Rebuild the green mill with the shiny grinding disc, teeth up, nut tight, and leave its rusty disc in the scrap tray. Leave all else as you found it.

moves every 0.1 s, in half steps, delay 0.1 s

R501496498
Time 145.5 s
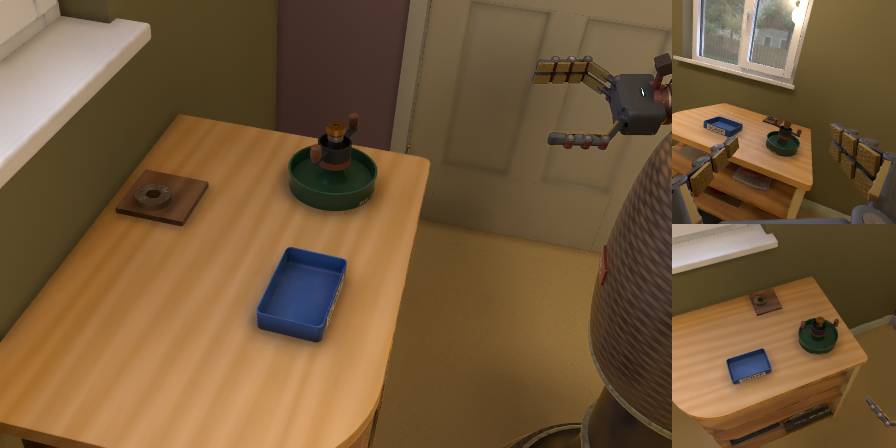C539 R590640503400507503501472596132e661532513

B504500500
B513500500
B524500500
R494500499 B532500500
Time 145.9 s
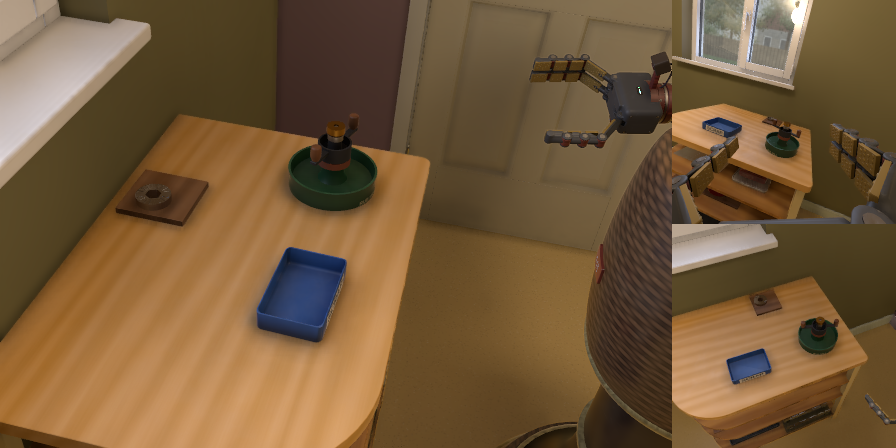C539 R586639504400507503501472596132e656532514

B535500500
B531500500
B521500500
hold
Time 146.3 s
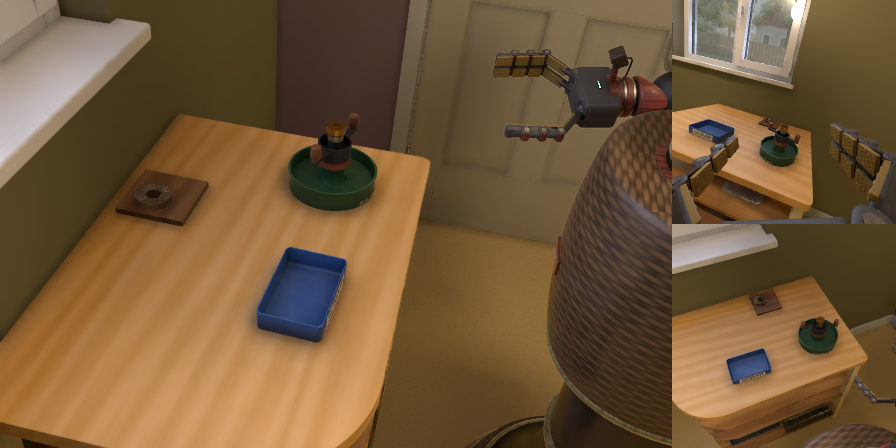C539 R572640508400508503501472596132e644532517

hold
hold
hold
hold
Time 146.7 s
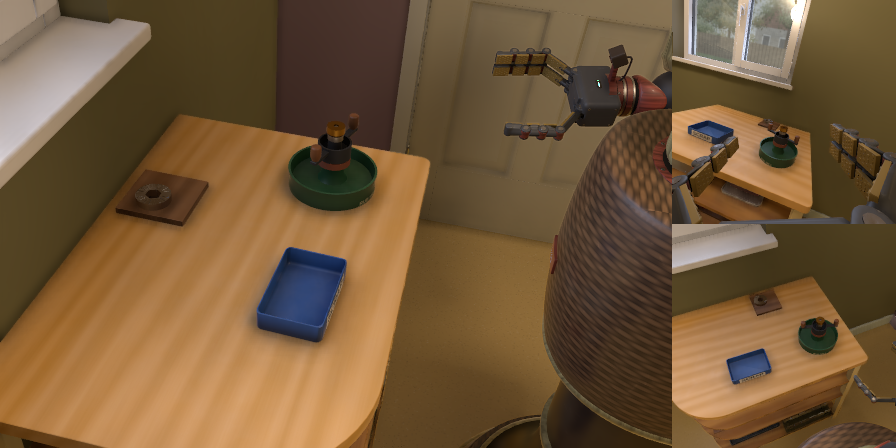C539 R574640508400507503501472596132e644532517

hold
hold
hold
R499496497501496498500
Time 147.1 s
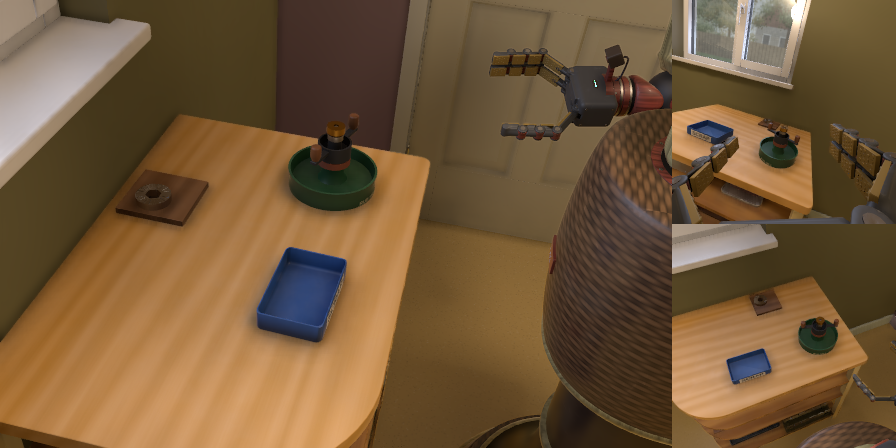C539 R573640508400507503501472596132e644532517

R495498497500492496500
R489498499500484491500
R486498497500478487500
R483498498502472483500
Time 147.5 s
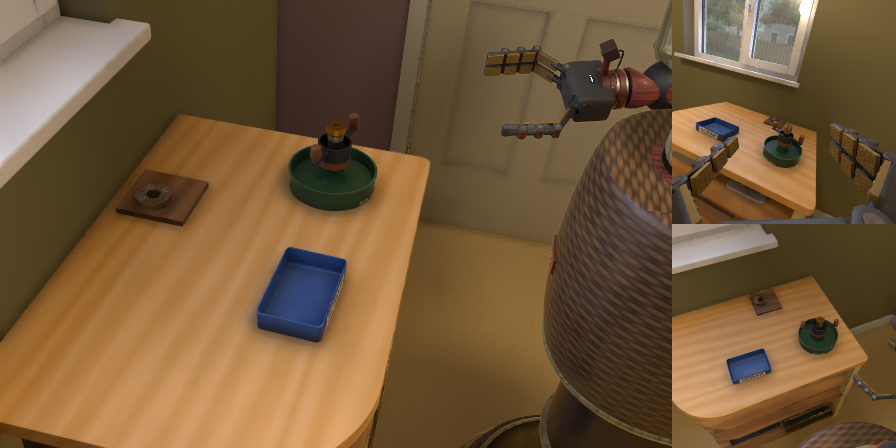C539 R571640508401513493489472596132e639527517

R481500497503470481500
R480500498504468477500
R480498498504468475500
R479498500507470474500
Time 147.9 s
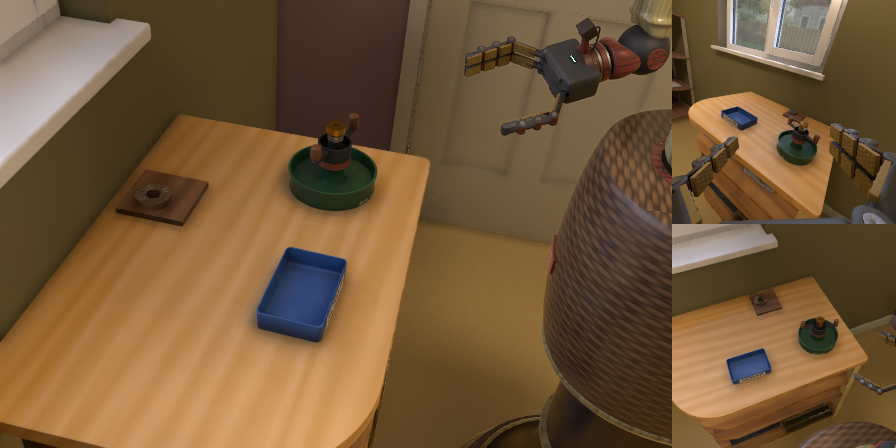C539 R566640508409529472464474590132e629517514

R479498497507472474500
R479498497508474473500
R479498497510476473500
R478498499513476473500
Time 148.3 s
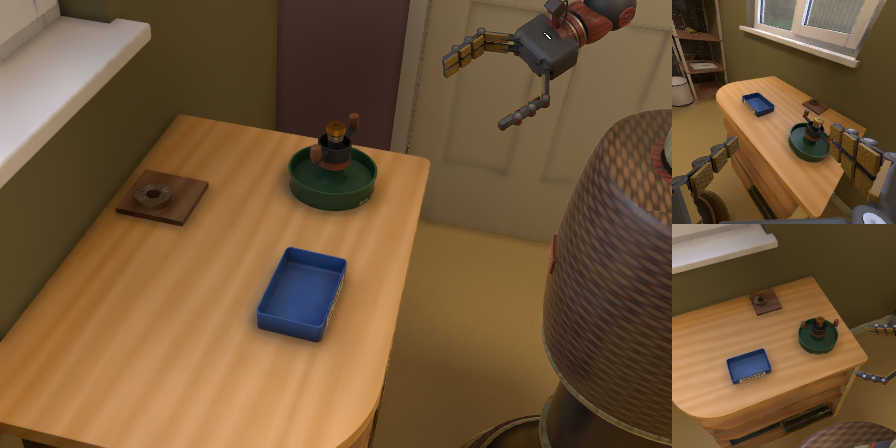C539 R561641507423547457443478579132e618508509

R477500501514478471500
R477500501515480469500
R477498501516480470500
R475498500518482471500
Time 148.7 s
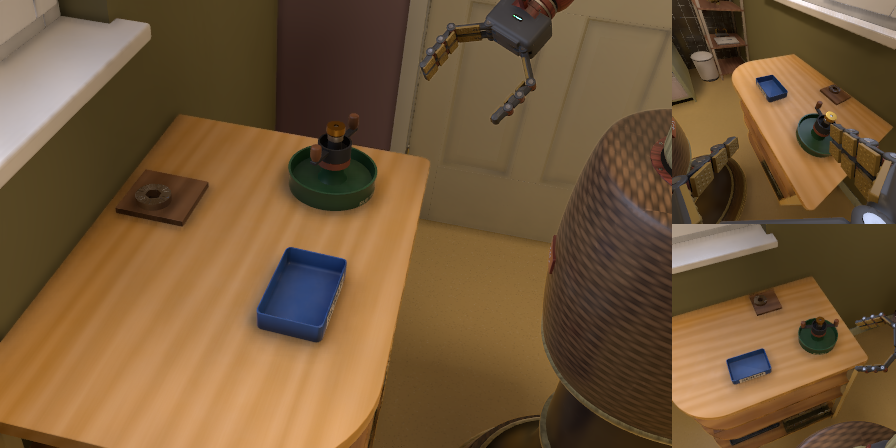C539 R556641508443567452427485567132e608500501

R472498501520484472500
R471498503522486471500
R471498503526488473500
R469498503528490474500
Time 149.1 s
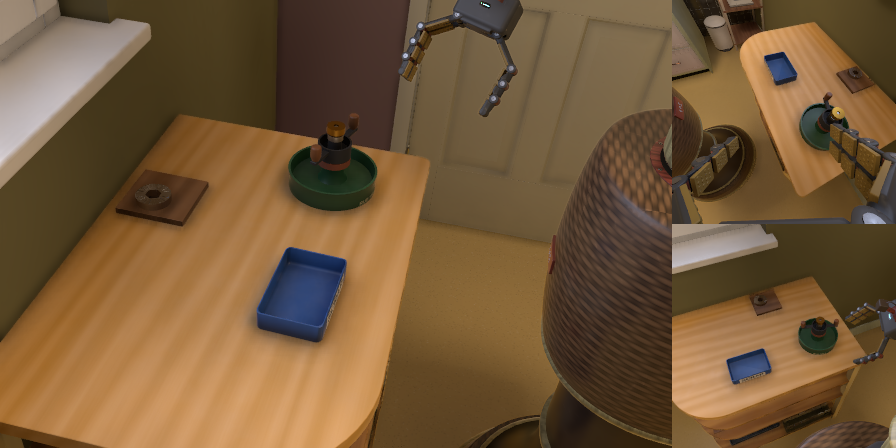C539 R550642509463584460418491557132e599493491

R467498502531490476500
R461498504534492480500
R459498505535496482500
R456498506536500488500
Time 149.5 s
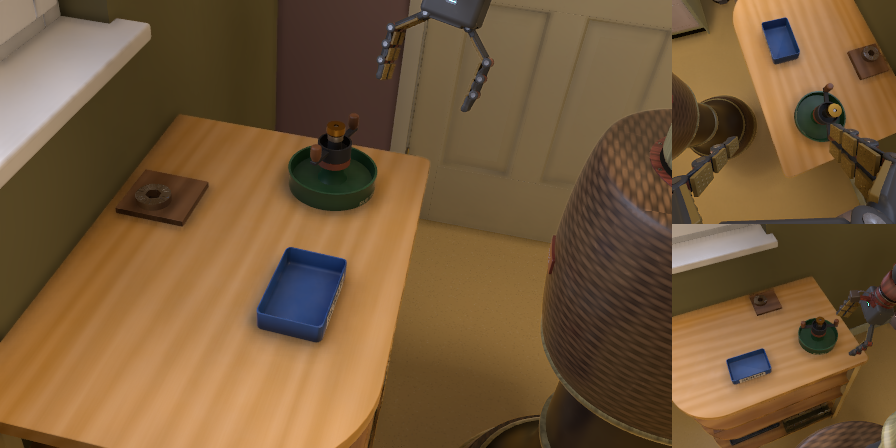C539 R541642510479595479414492551132e592488481

R454498505539500492500
R450498504539502499500
R444496506538504505500
R447496505533506511500
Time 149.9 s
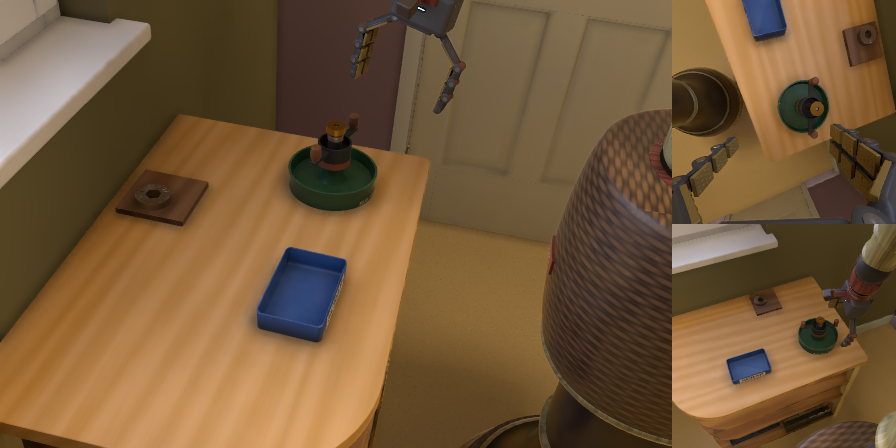C539 R530642511481598506415480549132e586486472

R452496504524506515500
R467498502516506513500
R481498501510504510500
R491498500
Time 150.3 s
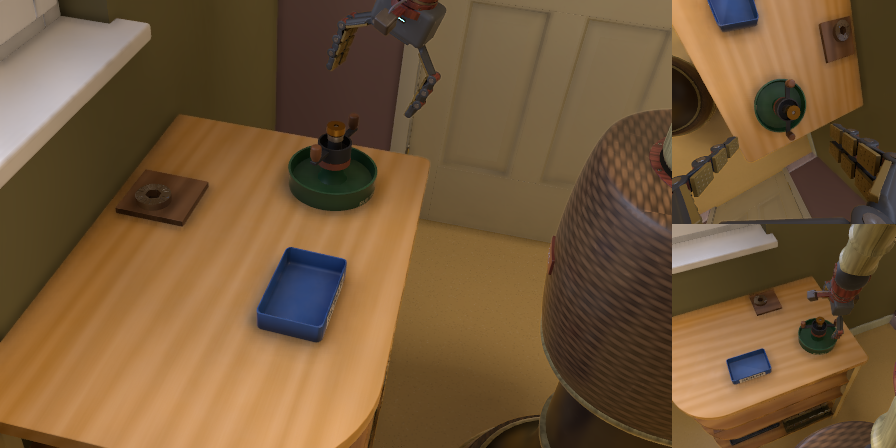C539 R522642512473594520419467548132e582485469

R500496500501500503500
hold
hold
hold
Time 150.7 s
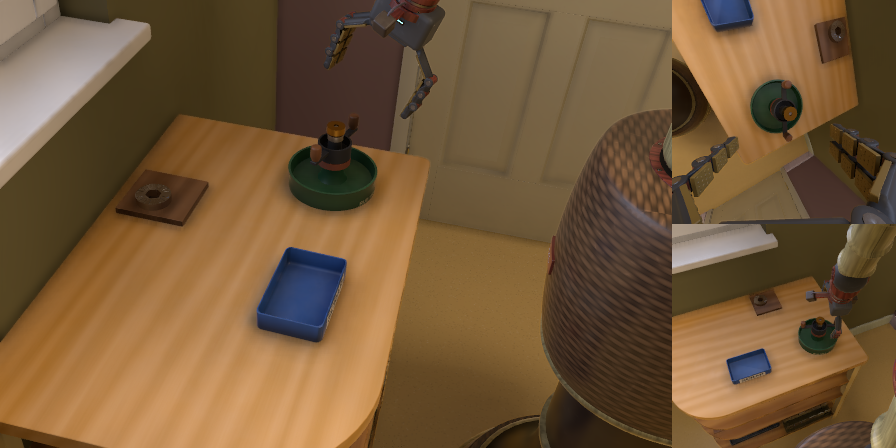C539 R522642512472594520420466548132e582485469

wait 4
R504496500
hold
R504496500
hold
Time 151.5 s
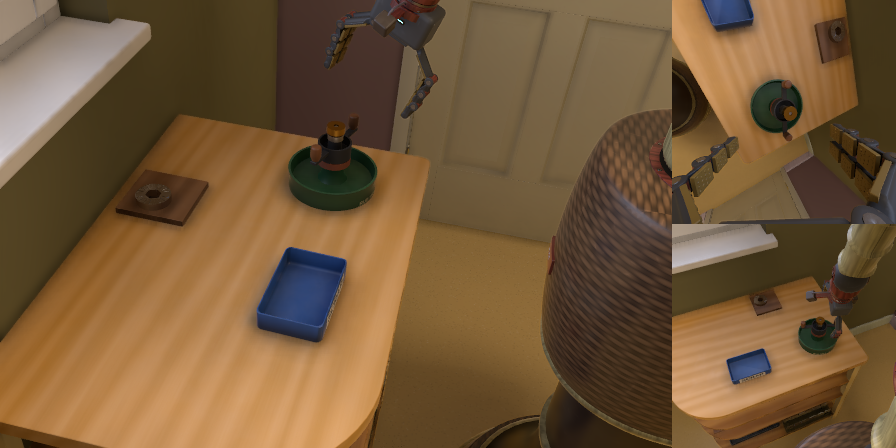C539 R522642512472594520419466548132e582485468

hold
R500498500499498497460
R495502502498494495460
R489506503497486489460
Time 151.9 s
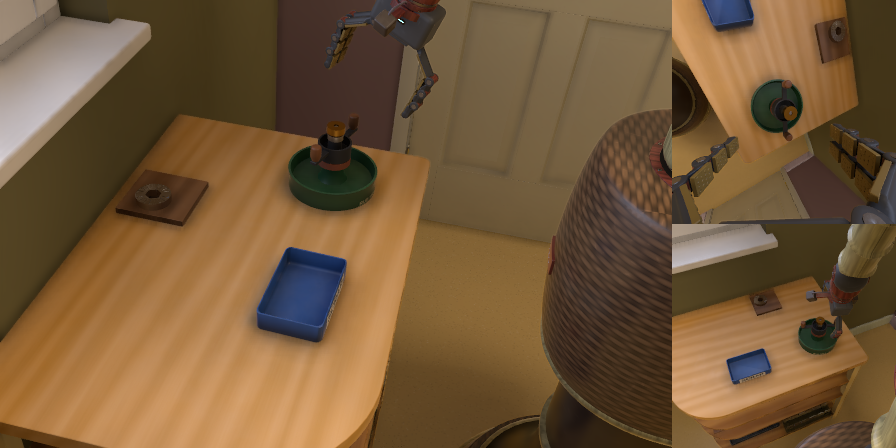C539 R522642512473594519419467548132e581486469

R485508503495480484500
R478508502493476480500
R477512501491474479500
R474512502491472479460
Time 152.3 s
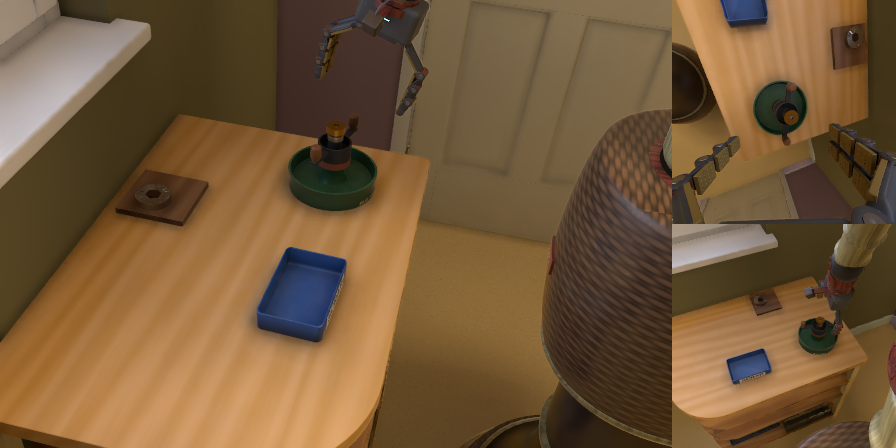C539 R518644513483598512409479536122e575490472

R476512503490472481460
R477510504491474484460
R481508501491478484460
R487504500493484487460
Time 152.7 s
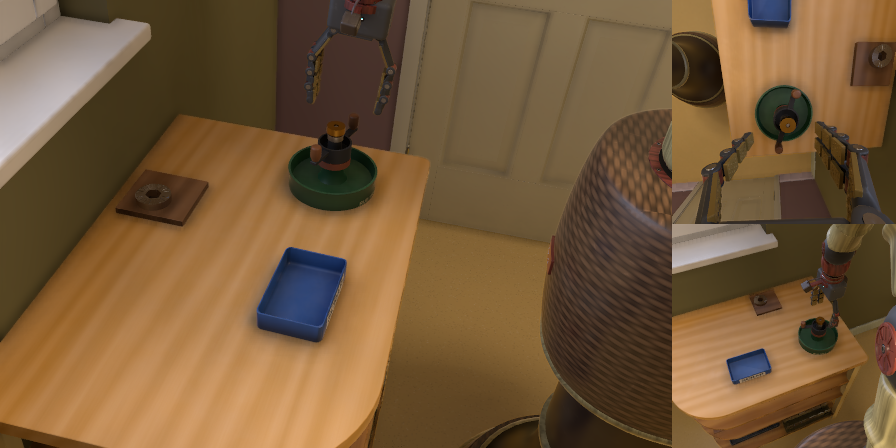C539 R512648513495600503402495518087e567496476

R491502500497490494462
R498500499498494499500
hold
hold
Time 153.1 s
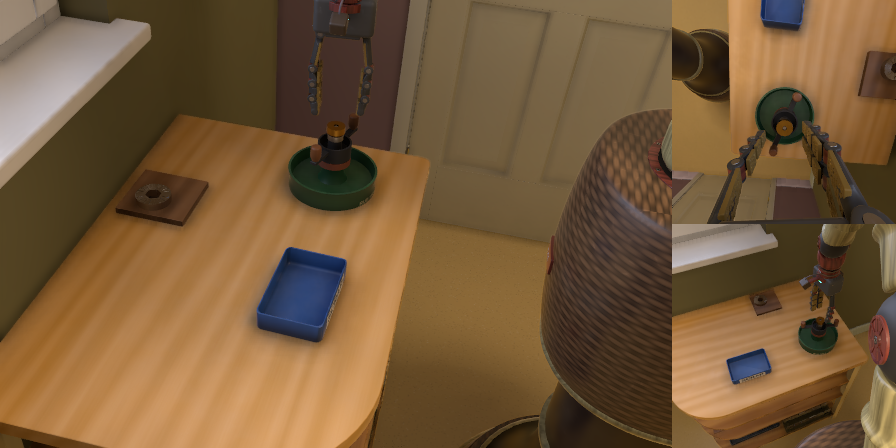C539 R511649514500600500401500511054e565498477

hold
hold
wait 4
R500496496
hold
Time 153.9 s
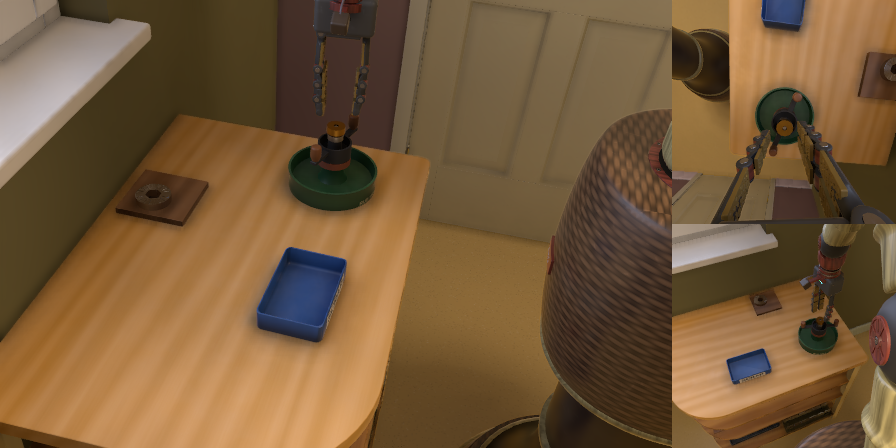C539 R511649514500600500401500511044e565498477

hold
hold
R501500498500506500500
R501506498500510500500
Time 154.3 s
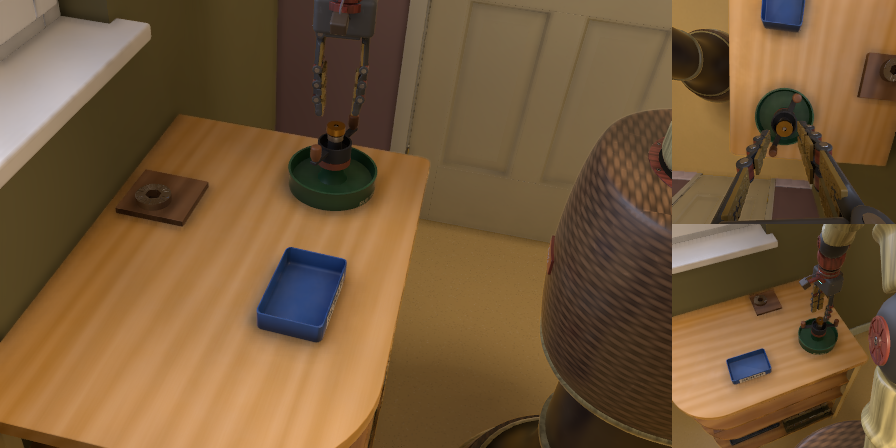C539 R510648513500600500401500511044e565498477

R501514498500518500500
R499520497500526500500
R499522497500530500500
R501522498502528501500
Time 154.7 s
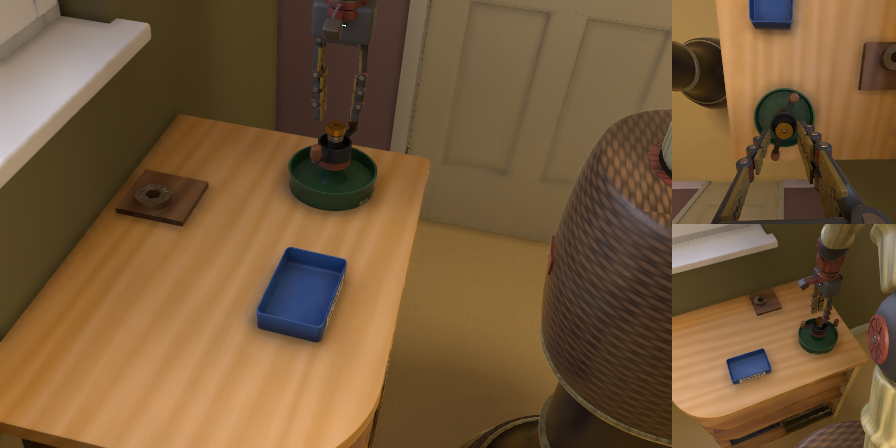C539 R510652513500600500403500526044e563500478

R501516498502522501500
R502508496500518500497
R501502498500530500500
R503500499500550500500
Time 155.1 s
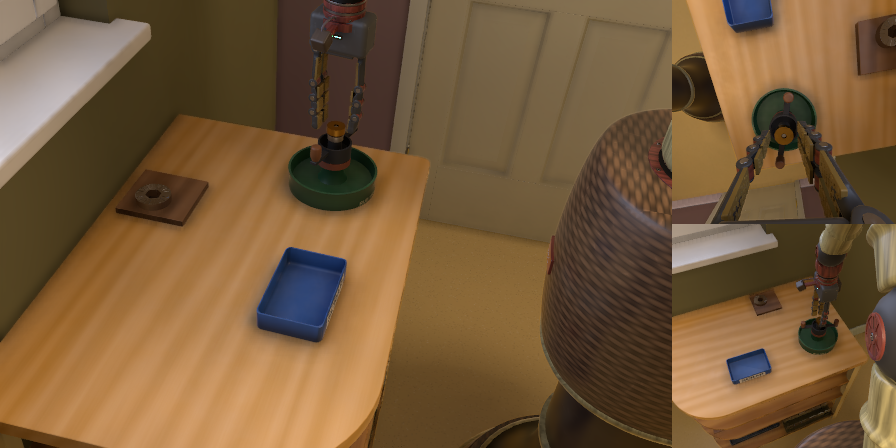C539 R510656513500600500409500542044e562502479

R503500499502574501500
R501500498502594501500
R501500498500602500500
R501500498500604500500
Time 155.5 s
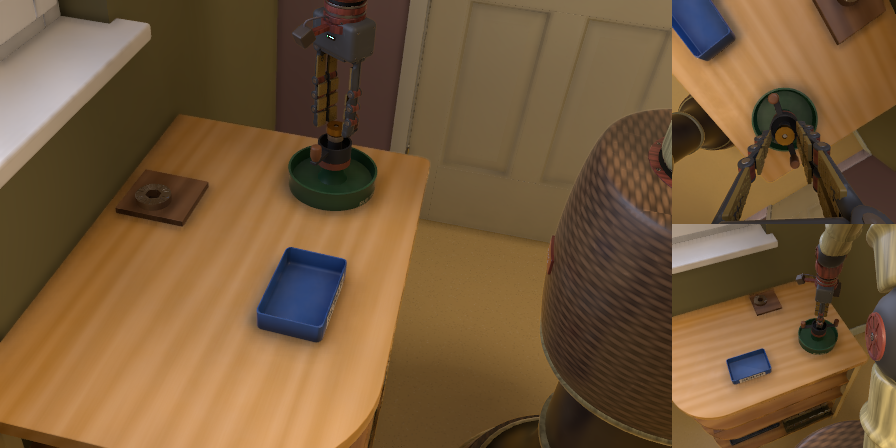C539 R510657513500600500446500584041e562503479

R501502498500604500500
R501502498500602500500
R503500499500584500500
R503498499502560501500
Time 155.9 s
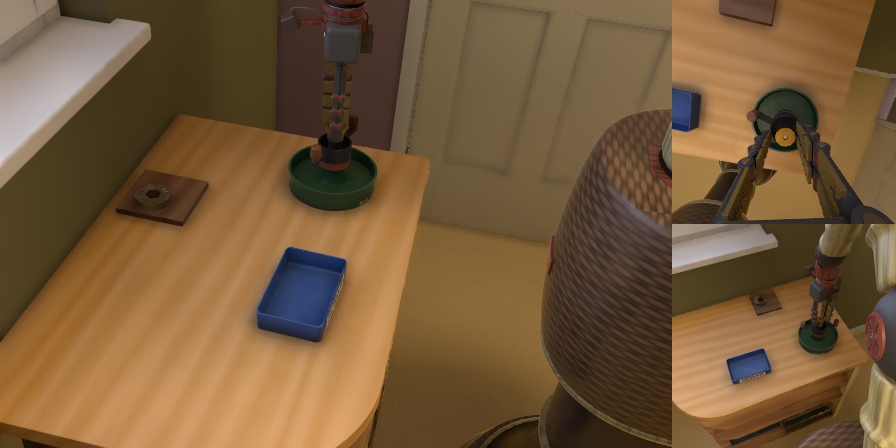C539 R510658513500600500509500600041e561503479

R501498498502532501500
hold
hold
hold
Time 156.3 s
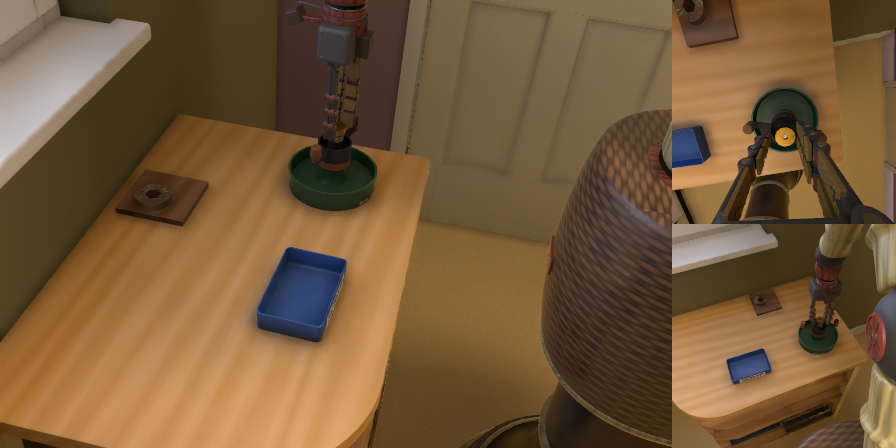C539 R510658513500600500536500593041e561503479

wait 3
R503502499
R504506500501498498482
R504504500
hold
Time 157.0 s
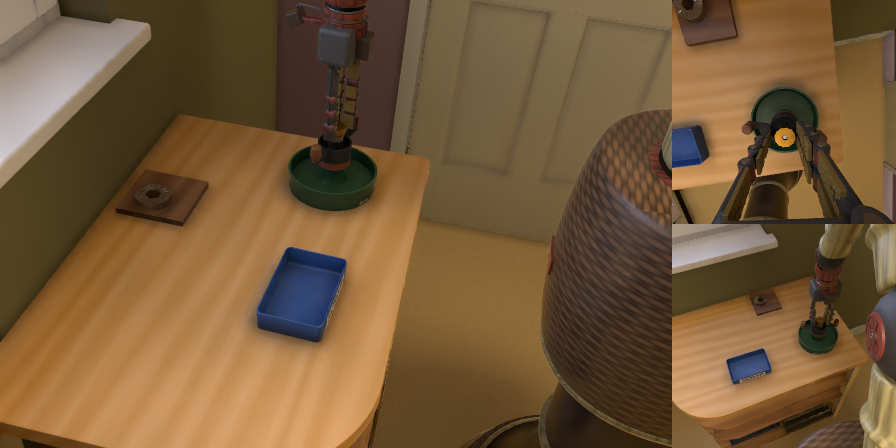C539 R510659513500600500536499593041e561504479

hold
hold
R501498498500498500500
hold
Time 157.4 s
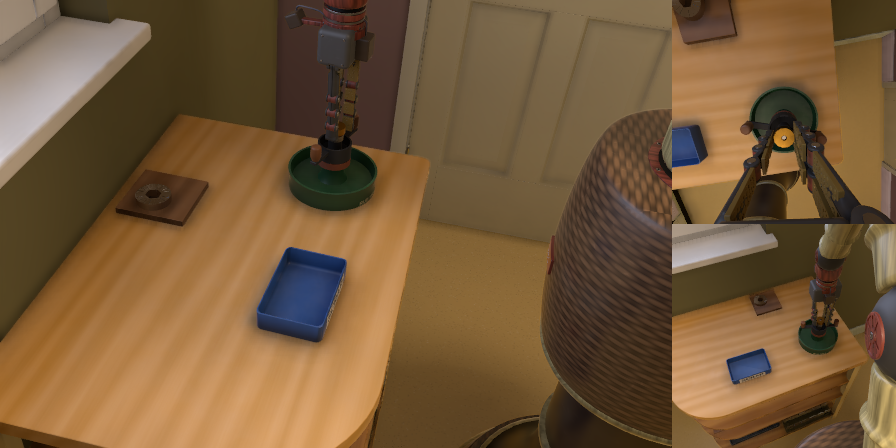C539 R510659513500600500535499594030e561504479

R501502498500494500492
R501504498500488500500
R501506498500486500500
R501506498500486500500
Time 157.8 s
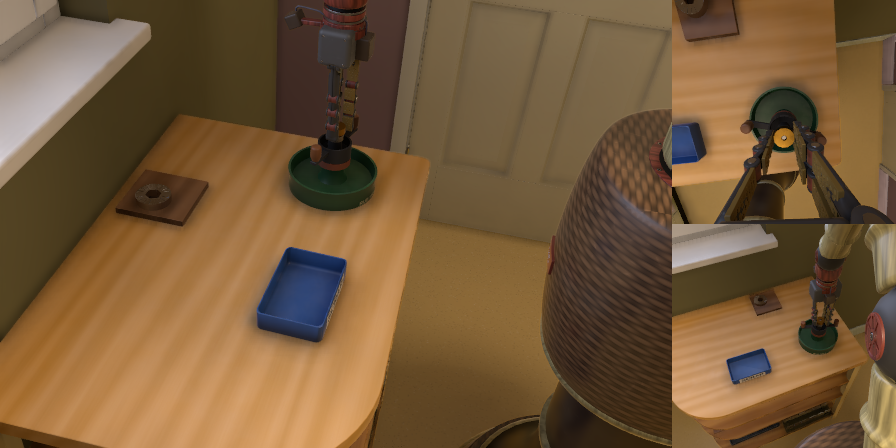C539 R510659513500600501530499595030e560505480

R501506498500486500500
R501506498499486502500
R501506498499486502500
R501506498500484500500
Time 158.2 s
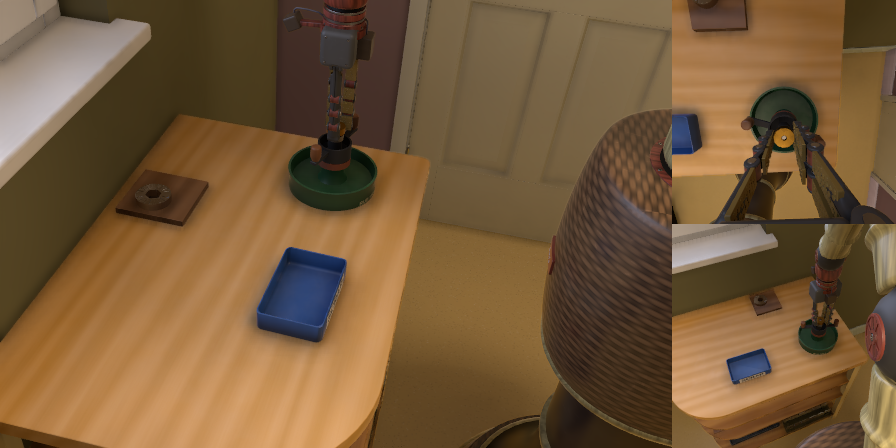C539 R510659513500600501521499598029e560505480

R501506498497468501500
R501504498497446501500
R501504498497420501500
R501504498497400501500
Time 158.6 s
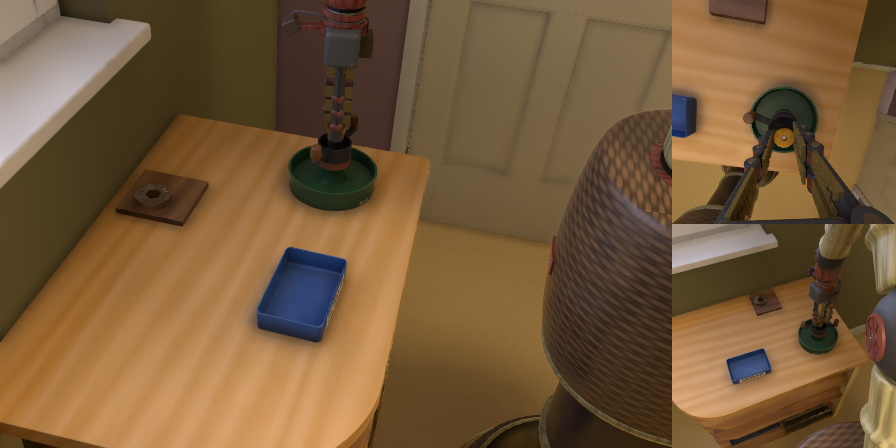C539 R510659513500600501492499600029e561505479

R501504498498390499500
R501504498498388499500
R501504498498386499500
R501502498496386498500
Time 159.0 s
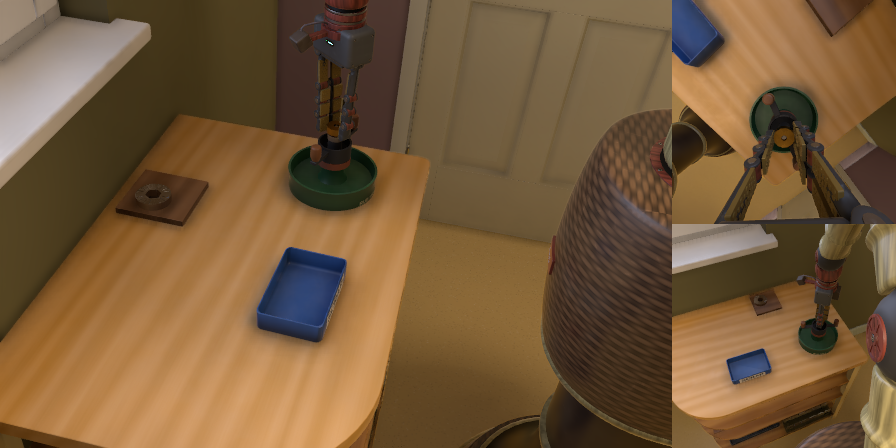C539 R510659514500600501424499565029e561505479

R502502496496388498500
R502502496496388498500
R502502496497388496500
R502502496499388497500
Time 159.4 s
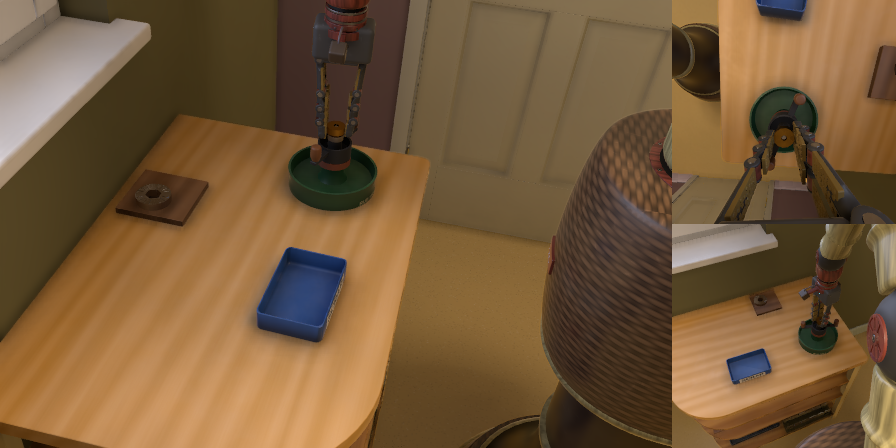C539 R510659514499600501400499500029e561504479

R502502496499388497500
R502500496499386497500
R502500496499386497500
R502500496499388497500
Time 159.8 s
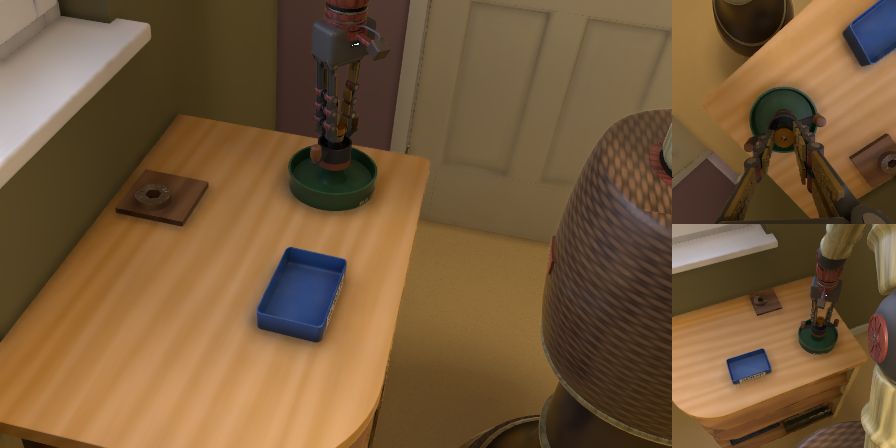C539 R510659514499600500438499421029e561505480

R502500496499388497500
R504500497501388498500
R504500497501388498500
R504498497501386498500
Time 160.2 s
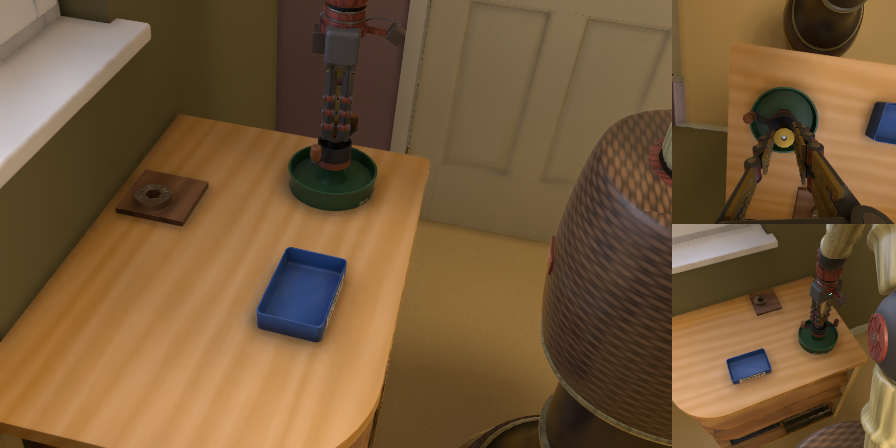C539 R510659514499600500514500401029e561505480

R504498497501386498500
R504498497501388498500
R504498497501390498500
R504498497500388500500
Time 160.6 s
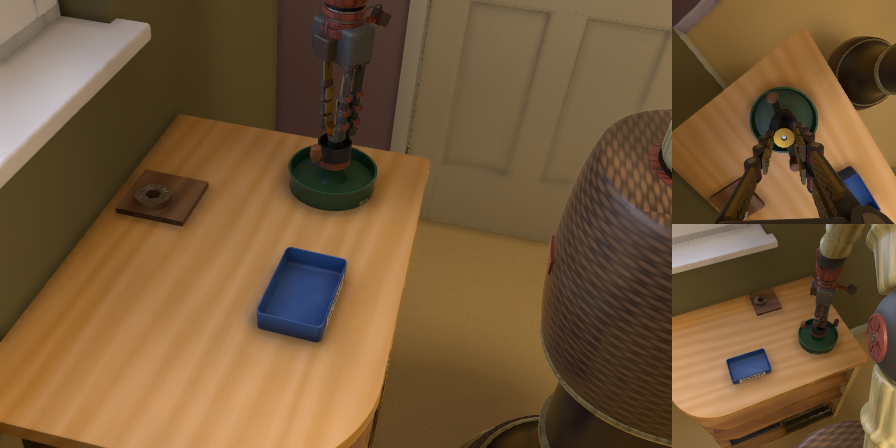C539 R510659513500600500581500442029e561505479

R504498497500388500500
R503498499500388500500
R503496499500390500500
R503496499500394500500
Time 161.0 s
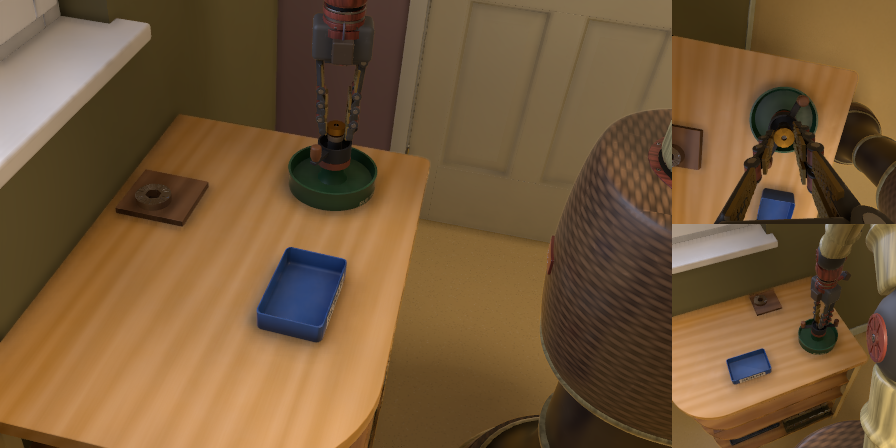C539 R510659513500600500598500519029e562505479

R503496499500412500500
R503496499500436500500
R503496499500466500500
R501496498500488500500
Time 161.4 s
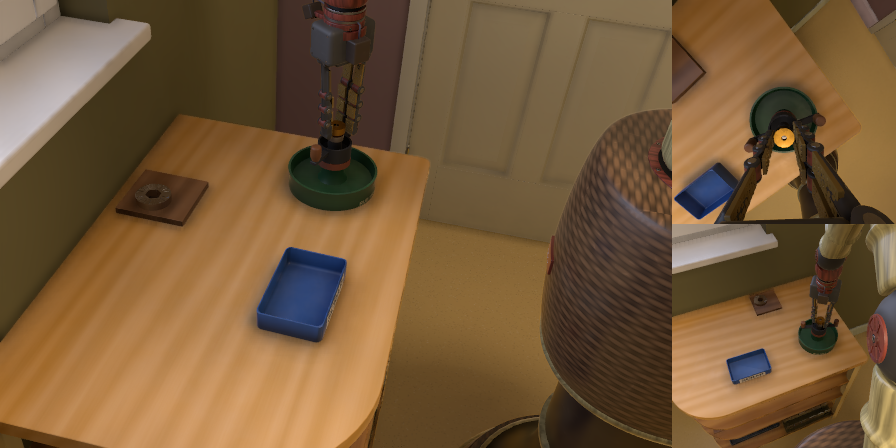C539 R510659513500600500573500569029e562505479

hold
hold
R503496499500504500511
R503496499500508500500
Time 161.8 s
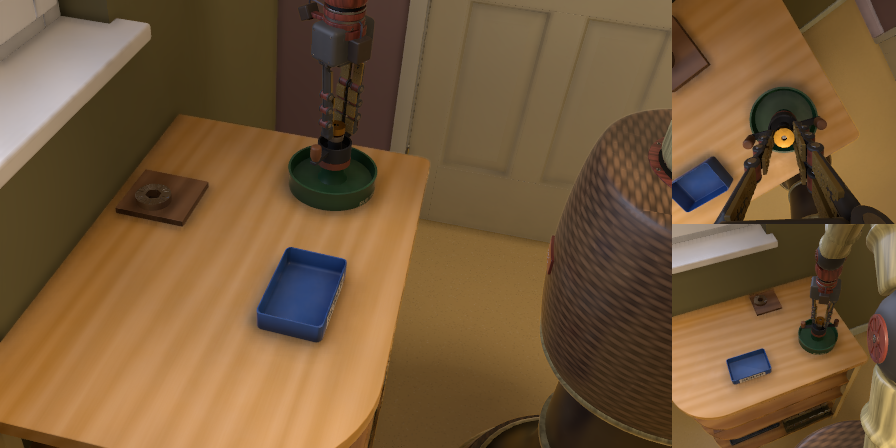C539 R510659513500600500572500570029e562505479

R503496499500528500500
R503496499500554500500
R501496498500584500500
R498496499500604500500
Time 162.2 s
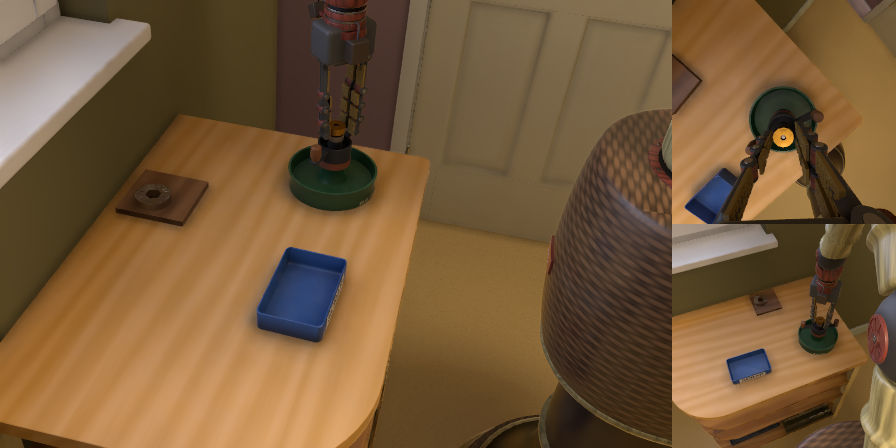C539 R511659513500600500592500540041e562505479

R500496500500612500500
R501498498502614501500
R501496498503614499500
R502496496501614498500
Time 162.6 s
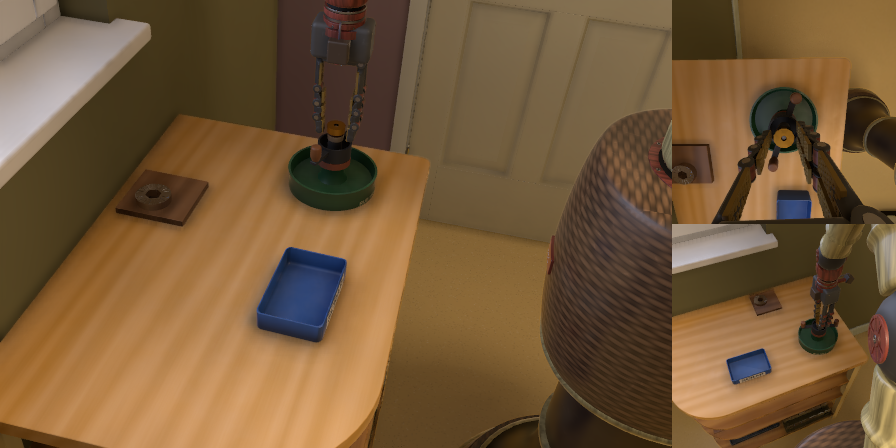C539 R510659513500600500592500460041e562505479

R501496498500616500500
R503498499500616500500
R503496499502614501500
R503498499500614500500
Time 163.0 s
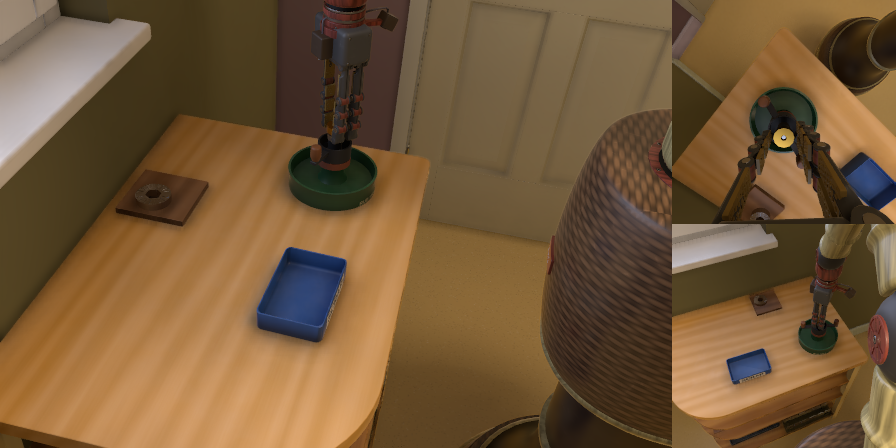C539 R510659513500600500532500405041e562505479

R502498496500616500500
R501498498500616500500
R501496498501614498500
R503496499501614498500
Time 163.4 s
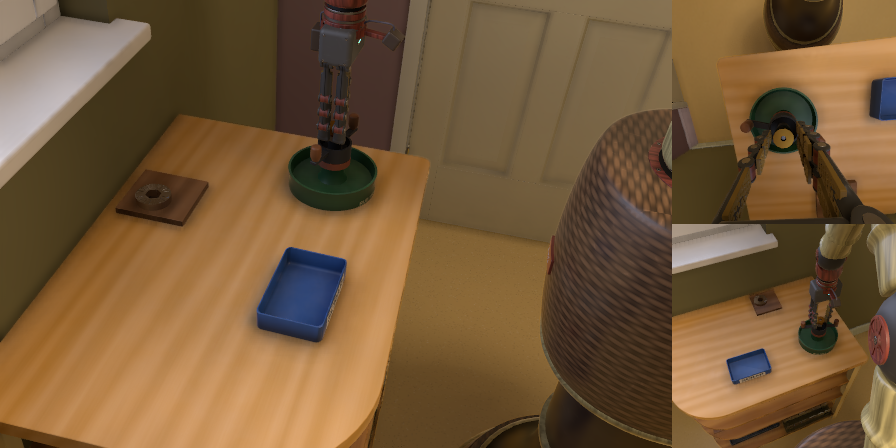C539 R510659513500600500451500413041e562505479

R503496499502614501500
R503496499502616501500
R501496498500616500500
R501498498500614500500
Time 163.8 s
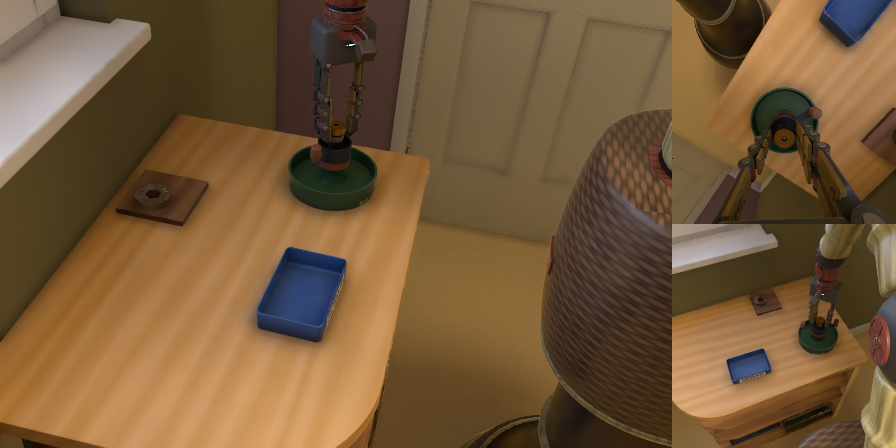C539 R510659513500600500403500477041e562505479

R501498498500614500500
R501496498502614501500
R501496498502616501500
R502496496500616500500
